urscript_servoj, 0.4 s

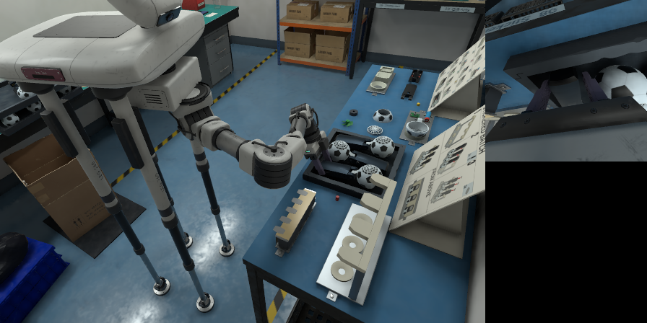R joints 38 95 -101 131 61 -88 -69, 657 134 853, 44 -12 -89, 25 97 -1, 61. Torso joints 620. Base. Camera 689 -716 1631, -29 69 -66, 95 31 -10
servoj([0.6594, 1.6604, -1.7596, 2.2932, 1.0689, -1.5379, -1.2046])
rq_move(114)
set_torso([0.620])
set_base([0.000, 0.000, 0.0000])

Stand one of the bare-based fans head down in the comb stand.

servoj([0.6636, 1.6550, -1.7690, 2.2958, 1.0503, -1.5305, -1.2006])
rq_move(174)
